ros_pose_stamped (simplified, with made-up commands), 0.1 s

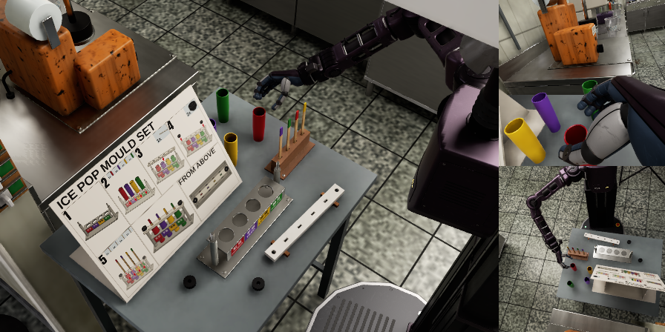R 550 -246 149, 22 77 -60, 96 -28 0, 50, tips 13 9 104, 18 71 105, 3 71 105, -10 71 102, -23 73 92. Base. Camera 156 710 1220, 25 -55 -80, -90 -43 1
pose: {position: {x: 0.5501, y: -0.2458, z: 0.1491}, orientation: {x: -0.714, y: -0.537, z: -0.359, w: 0.270}}
gripper: {position: 0.0495}
thumb: {thumb_x: 0.0127, thumb_y: 0.0085, thumb_z: 0.1044}
index: {index_x: 0.0176, index_y: 0.0708, index_z: 0.1054}
middle: {middle_x: 0.0034, middle_y: 0.0705, middle_z: 0.1052}
ring: {ring_x: -0.0104, ring_y: 0.0712, ring_z: 0.1023}
little: {little_x: -0.0231, little_y: 0.0729, little_z: 0.0915}
base: {forward: 0.0000, left: 0.0000, turn_left: 0.000}

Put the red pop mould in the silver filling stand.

pose: {position: {x: 0.5589, y: -0.2385, z: 0.1287}, orientation: {x: -0.717, y: -0.534, z: -0.360, w: 0.269}}
gripper: {position: 0.0500}
thumb: {thumb_x: 0.0128, thumb_y: 0.0082, thumb_z: 0.1045}
index: {index_x: 0.0176, index_y: 0.0712, index_z: 0.1056}
middle: {middle_x: 0.0034, middle_y: 0.0712, middle_z: 0.1054}
ring: {ring_x: -0.0105, ring_y: 0.0710, ring_z: 0.1023}
little: {little_x: -0.0236, little_y: 0.0725, little_z: 0.0920}
base: {forward: 0.0000, left: 0.0001, turn_left: 0.000}
